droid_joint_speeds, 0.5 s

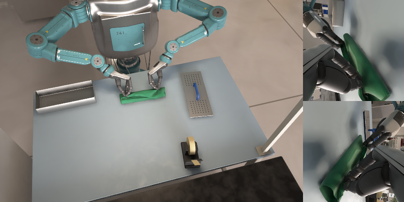R joints 108 47 -114 126 35 -32 5, 507 -83 866, 64 2 -77, -2 100 1, 0, tips 15 39 125, 22 49 125, 4 48 125. L joints 103 49 -108 128 35 -36 4, 503 86 867, 64 0 -77, 0 100 -1, 0, tips 14 -41 125, 20 -50 125, 4 -49 125. Torso joints 209. Base. Camera 1312 -131 1935, -56 13 -82, 23 97 -1

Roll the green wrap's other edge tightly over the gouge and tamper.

[0.00, 0.00, 0.00, 0.00, 0.00, 0.00, 0.00, 0.70, -0.001, -0.033, 0.003, 0.000, 0.035, 0.002, 0.000, 0.028, 0.000, 0.00, 0.00, 0.00, 0.00, 0.00, 0.00, 0.00, 0.71, -0.001, 0.035, 0.003, 0.002, -0.031, 0.001, 0.000, -0.028, 0.001, 0.000, 0.000, 0.000, 0.000]
